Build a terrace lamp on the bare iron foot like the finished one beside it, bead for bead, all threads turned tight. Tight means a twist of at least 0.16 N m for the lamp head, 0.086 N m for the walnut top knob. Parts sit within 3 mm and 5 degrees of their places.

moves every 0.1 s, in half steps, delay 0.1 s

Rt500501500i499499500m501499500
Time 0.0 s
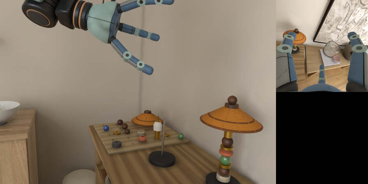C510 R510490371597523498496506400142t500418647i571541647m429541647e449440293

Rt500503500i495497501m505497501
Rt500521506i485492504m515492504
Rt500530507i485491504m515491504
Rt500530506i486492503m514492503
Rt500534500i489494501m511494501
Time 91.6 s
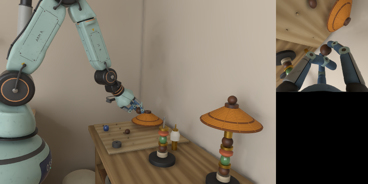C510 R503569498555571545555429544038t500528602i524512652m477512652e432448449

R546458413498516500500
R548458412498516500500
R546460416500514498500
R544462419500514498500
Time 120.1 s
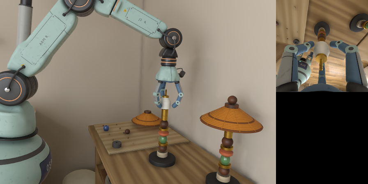C510 R530548455500600500538500407050t500467647i528516646m472516646e449457442

R500500500500398500500
R500500500500396500500
R500500500502398500500
R500500500502398500500
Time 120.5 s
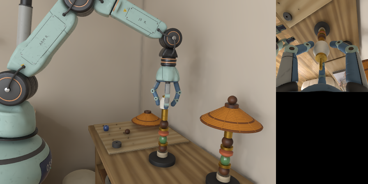C510 R530548455500600500592500460050t500467647i529516646m472516646e449457442

R500498500500396500500
R500498500500396500500
R500500500502396500500
R500500500502398500500
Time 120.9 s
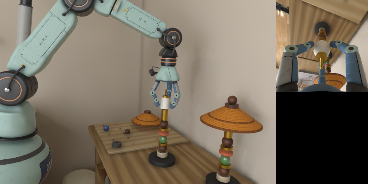C510 R530548455500600500596500528050t500467647i529516646m472516646e448457443

R500500500500396500500
R500500500500396500500
R500500500500396500500
R500500500500398500500
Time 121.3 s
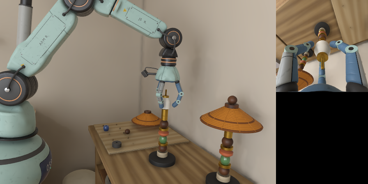C510 R530548455500600500540500592050t500467647i529516646m472516646e449457442

R500500500502398500500
R500500500502396500500
R500500500500398500500
R500500500500398500500
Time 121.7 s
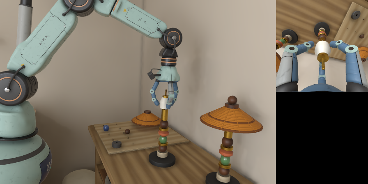C510 R530548455500600500464500593050t500467647i529516646m472516646e449457442

R500500500502400500500
R500500500502398500500
R500500500500398498500
R500500500500404498500
